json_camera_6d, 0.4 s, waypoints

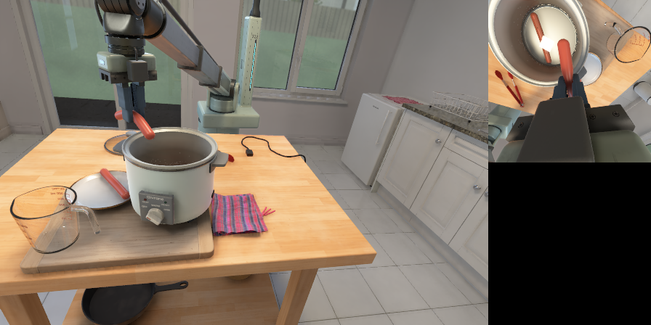R -237 -103 548, -10 88 47, -66 30 -69, 15. Camera 1343, 11 -87 -48
{"arm": {"position": [-0.237, -0.103, 0.548], "rotation": [0.747, 0.381, -0.545, -0.657, 0.296, -0.693], "gripper": 0.015}}

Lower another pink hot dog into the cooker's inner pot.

{"arm": {"position": [-0.162, -0.088, 0.551], "rotation": [0.746, 0.387, -0.543, -0.657, 0.293, -0.694], "gripper": 0.012}}
